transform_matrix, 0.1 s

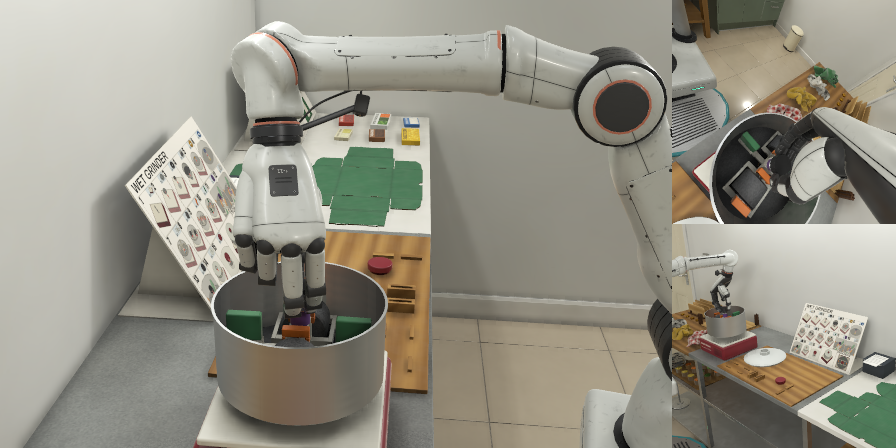R 578 137 1041, 10 -24 -96, -41 87 -26, 32, tips 21 40 177, 34 94 178, 9 92 178, -14 58 84, -30 57 76. Base. Camera 264 991 1541, 27 -87 -41, -95 -30 1
matrix: -0.906 -0.411 0.105 0.578 -0.424 0.873 -0.241 0.137 0.008 -0.263 -0.965 1.041; gripper: 0.032; thumb: 0.021 0.040 0.177; index: 0.034 0.094 0.178; middle: 0.009 0.092 0.178; ring: -0.014 0.058 0.084; little: -0.030 0.057 0.076
base: 0.000 0.000 0.000

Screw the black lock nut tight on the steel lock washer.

matrix: -0.997 -0.076 0.024 0.578 -0.080 0.961 -0.266 0.136 -0.003 -0.267 -0.964 1.042; gripper: 0.016; thumb: 0.023 0.054 0.173; index: 0.033 0.086 0.176; middle: 0.009 0.086 0.176; ring: -0.015 0.058 0.081; little: -0.030 0.058 0.073
